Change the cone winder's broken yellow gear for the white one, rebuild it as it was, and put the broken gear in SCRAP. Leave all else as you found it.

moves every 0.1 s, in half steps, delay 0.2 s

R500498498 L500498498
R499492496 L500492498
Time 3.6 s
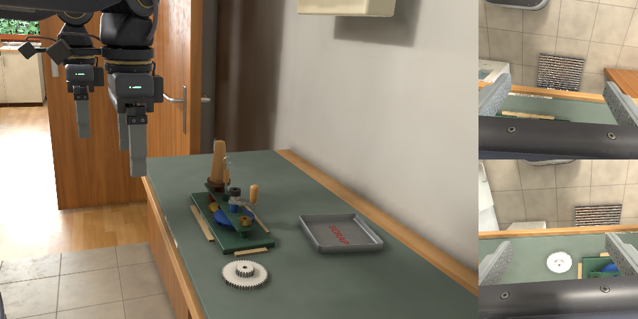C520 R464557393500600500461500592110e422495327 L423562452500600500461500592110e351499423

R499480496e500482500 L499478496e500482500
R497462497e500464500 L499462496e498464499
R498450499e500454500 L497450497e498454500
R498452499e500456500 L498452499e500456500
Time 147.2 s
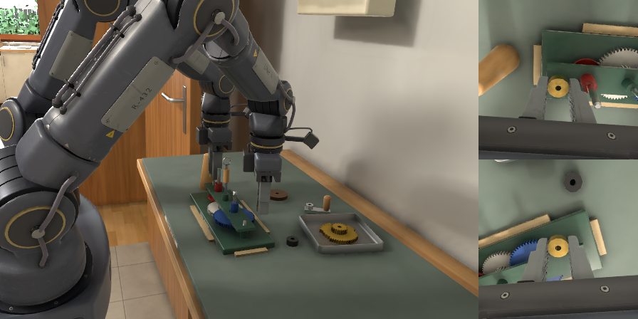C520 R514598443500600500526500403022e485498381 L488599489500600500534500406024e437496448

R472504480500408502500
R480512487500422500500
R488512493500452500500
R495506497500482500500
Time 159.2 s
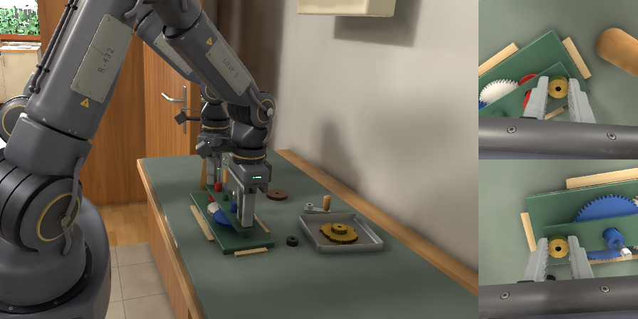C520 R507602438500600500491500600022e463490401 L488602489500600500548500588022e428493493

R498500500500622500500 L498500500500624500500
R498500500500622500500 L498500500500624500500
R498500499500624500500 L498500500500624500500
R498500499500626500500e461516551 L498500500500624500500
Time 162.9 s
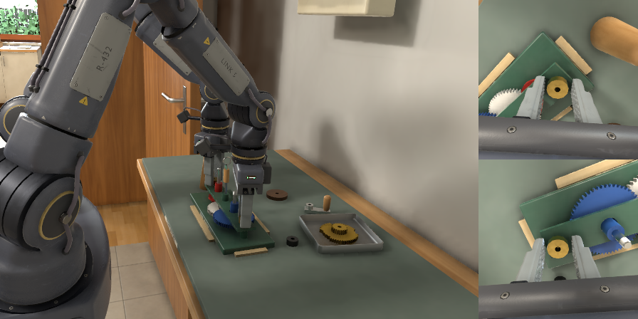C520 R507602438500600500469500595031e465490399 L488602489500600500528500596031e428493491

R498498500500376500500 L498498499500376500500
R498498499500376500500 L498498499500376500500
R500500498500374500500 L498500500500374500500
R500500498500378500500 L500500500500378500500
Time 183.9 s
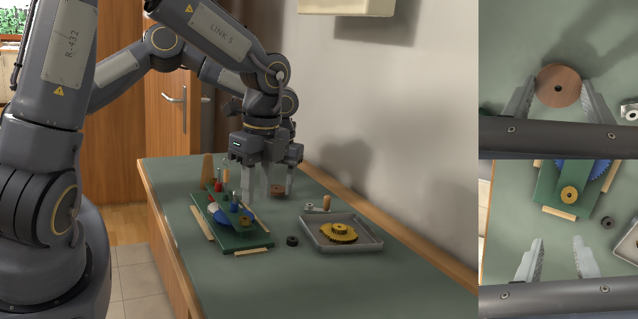C520 R512584426500600500572500570034e452484395 L527607498500600500591500458053e453521503

L423434458500454500500
L414440454500452502500
L414448454499452502500
L416456455499454502500
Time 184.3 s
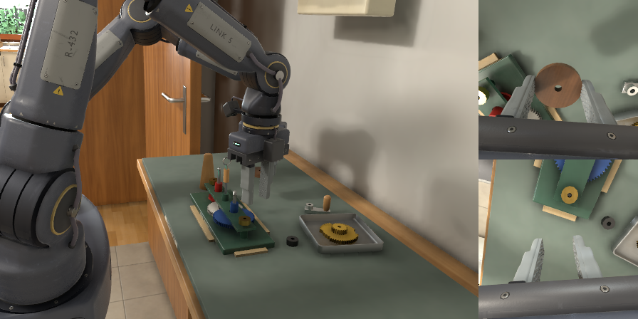C520 R512584426500600500572500570034e452484395 L512593490500600500599500490053e440504500

L424468460500456502500
L433478463500460500500
L449492470500466500500
L467504484500472502500
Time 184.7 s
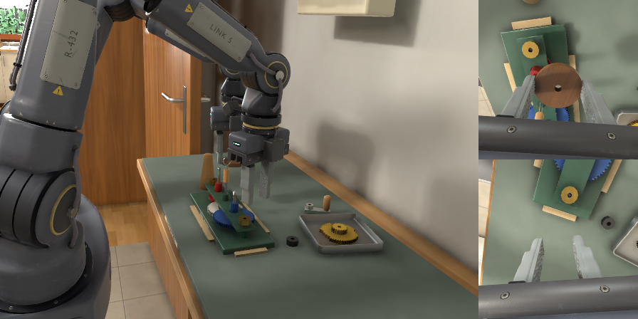C520 R512584426500600500572500570034e453484395 L496586482500600500598500522053e426494496

L483508490500482502500
L493506496498492500500
hold
hold
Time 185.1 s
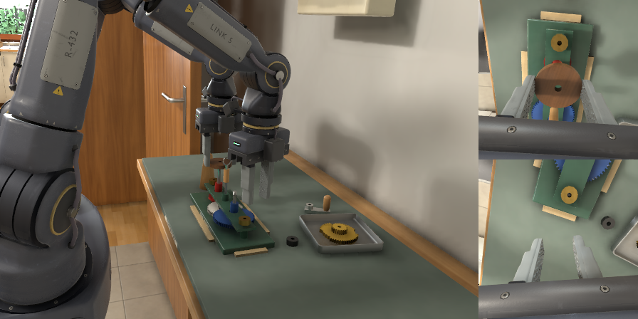C520 R512584426500600500572500570034e453484395 L492587480500600500594500535053e424492495

L498498499
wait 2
L498502499502500500500
L498504500
L498506499
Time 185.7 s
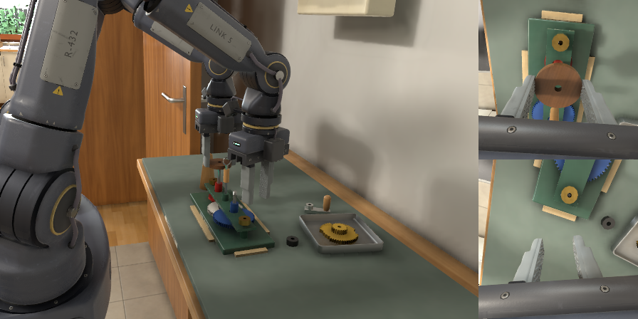C520 R512584426500600500572500570034e453484395 L492587480500600499594500535053e424492495

L498508499
L498510499
L498510500
L498514500
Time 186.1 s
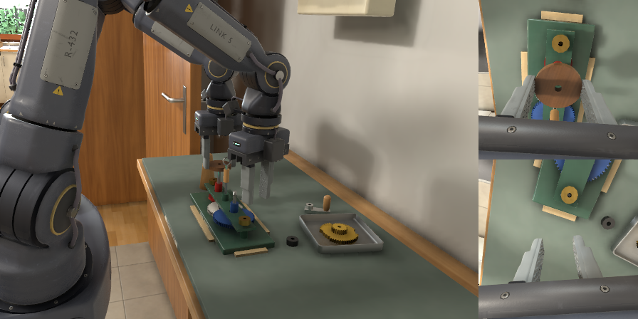C520 R512584426500600500572500570034e453484395 L492589479500600500594500535053e425492495

L498516499
L498510499
hold
hold
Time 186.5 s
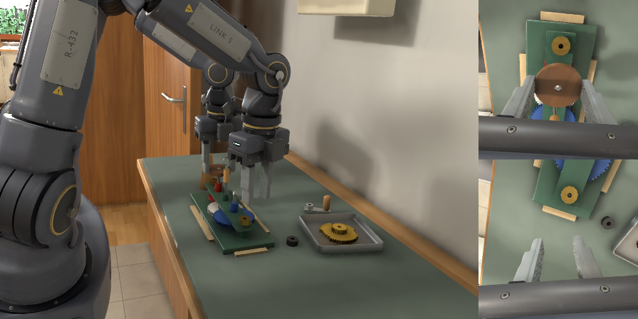C520 R512584426500600500572500570034e453484395 L492592480500600500594500535053e426493495

L500514498
L500528498
L498532499
L498524499
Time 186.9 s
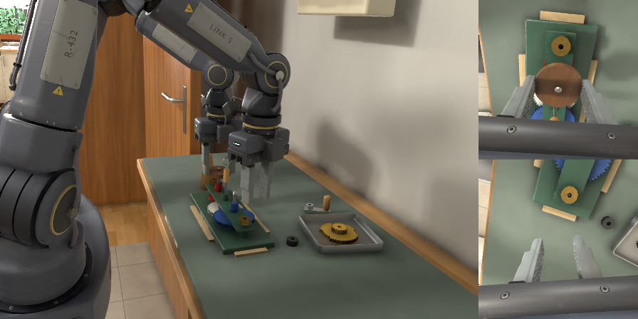C520 R512584426500600500572500570034e453484395 L492594480500600500594500535053e428494495

L498512499500500500504
L498502500
L498502500500500500504
hold
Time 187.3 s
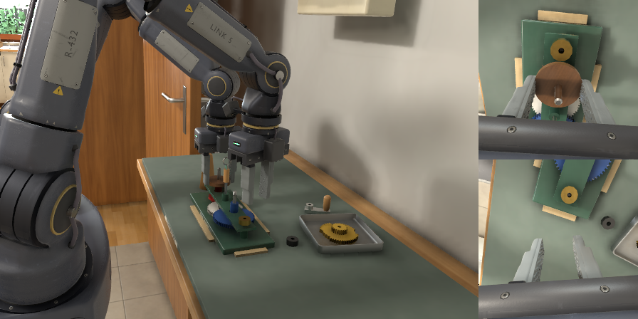C520 R512584426500600500572500570034e453484395 L492598479500600500594500535051e429495495

hold
hold
L498502500500500500519
hold
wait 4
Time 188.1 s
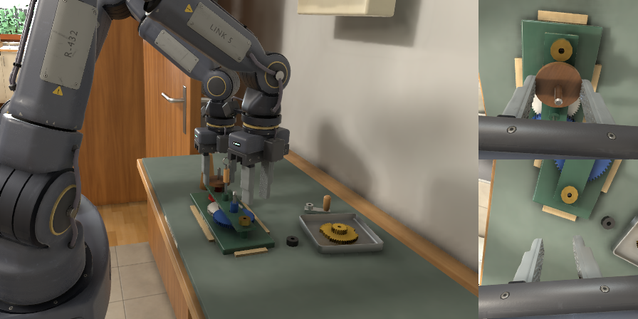C520 R512584426500600500572500570034e453485395 L492599480500600500594500535065e429495495

R504502507500496500500 L500488498
R514506521500488500500 L500472498
R525510543500480500500 L495454514500500500494
R538514560500476500500 L485442539
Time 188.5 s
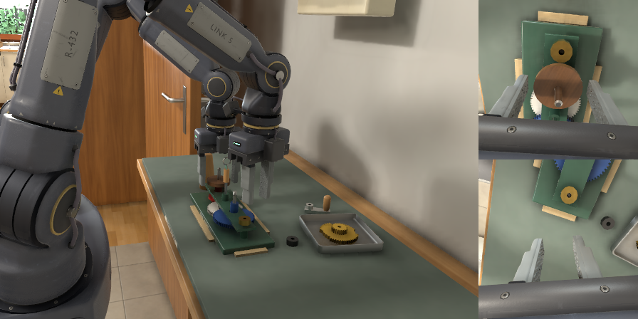C520 R513585428500600500569500572034e454485397 L492596480500600500594500535070e428494495

R546518575500476500500 L476440568
R551522580500476498500 L469450590500500500494
R552524584500476498500 L467466597
R552524582502476500500 L469484588500500500494
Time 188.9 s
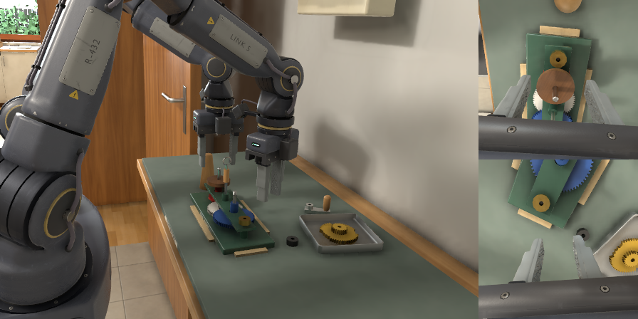C520 R521588440500600500557501582034e463493408 L489586490500600500594500535058e418491499

R551524580502476500500 L476500568
R553526579502476500500 L483512546
R554528581502476500500 L489516523
R553530579502478500500 L496508507
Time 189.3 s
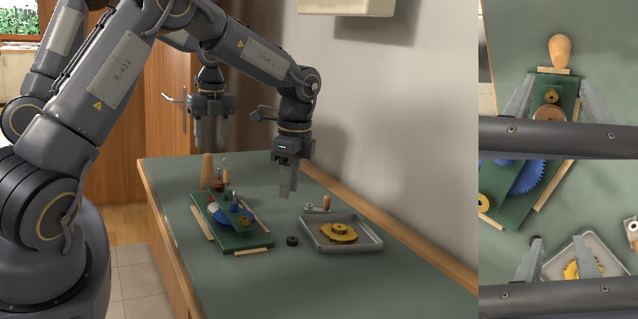C520 R533594457500600499542501591034e474506420 L483584507500600500594500535052e413491502

R545530571502478500500
R538530560501478498500
R529526542501482498500
R517524527500486500500
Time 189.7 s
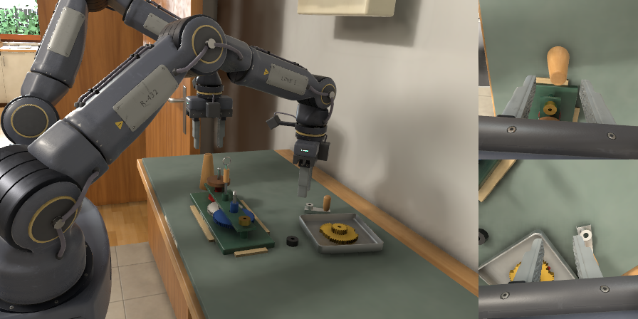C520 R543600474499600500526500596034e484524428 L483586509500600500594500535052e413491503

R510518514500490500500
L500500498
hold
hold
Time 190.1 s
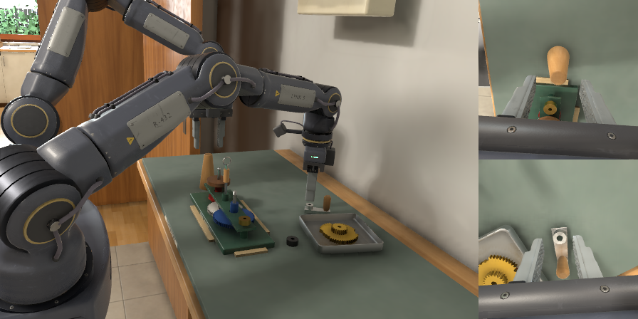C520 R547605479500600499517501599034e487532430 L483586509500600500594500535052e413491503

hold
R500500498
hold
hold
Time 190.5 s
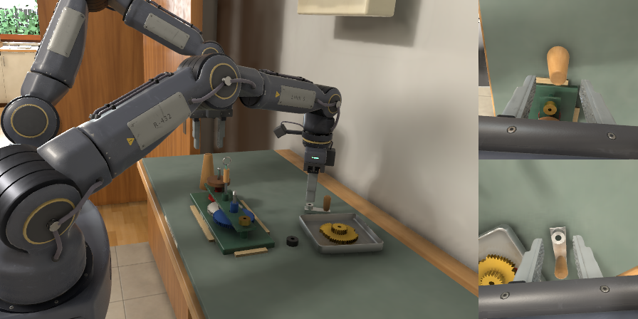C520 R547605479500600500517501599034e487532430 L483586509500600500594500535052e413491503

hold
R498512499 L499514496
R498528499502498500500 L499532496
R497534497 L498552499
R499526496 L498560499
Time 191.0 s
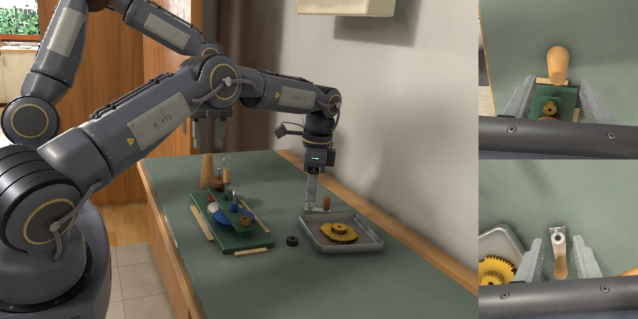C520 R547607479500600500517500599034e488533431 L483588509500600500594500535052e414492503

R498512499 L500558498
R498504499 L500552498
L498540499
L497526497
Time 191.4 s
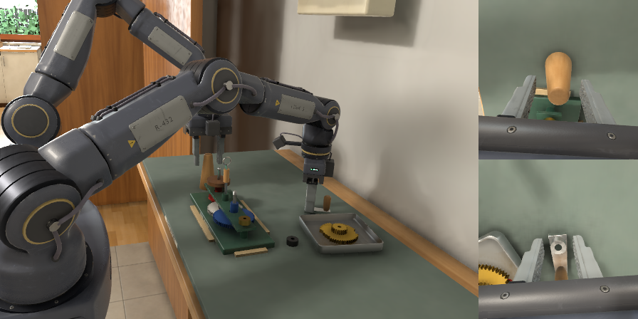C520 R547612479500600500516500599034e488534431 L483600509500600500594500535052e420495505

L499512496
hold
hold
hold
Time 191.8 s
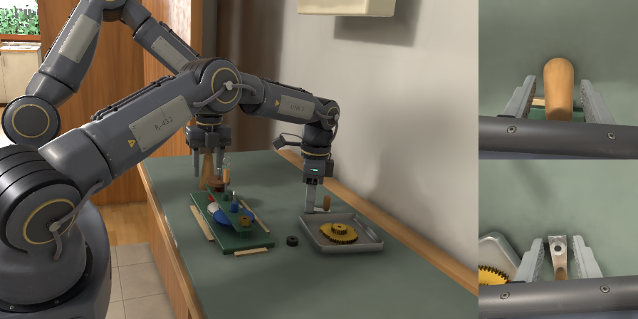C520 R547612479500600500516500599034e488534431 L483605509500600500594500535052e422497506

hold
R500498498500500500494
hold
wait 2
R499498496500500500494
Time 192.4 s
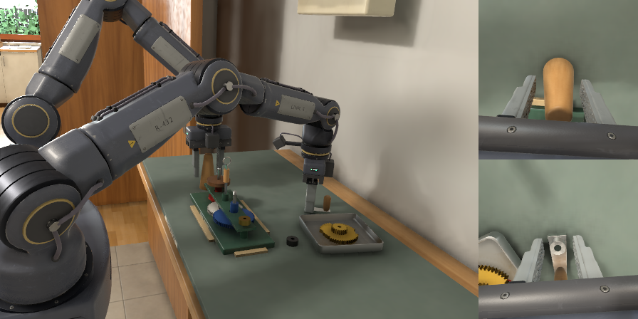C520 R547612479500600500516500599030e488534431 L483605509500600500594500535052e422497506

hold
R498498499500500500494
R498498499
R498498499500500500494
